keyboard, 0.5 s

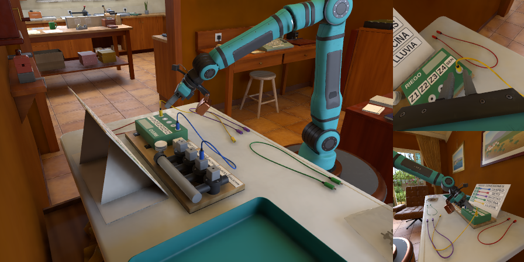R -122 433 1097, -69 72 4, 7 2 100, 20. Camera 558, 0 46 89, 100 1 0

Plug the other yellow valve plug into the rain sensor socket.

> d49 r33 s8 k10 e10 l13 z5
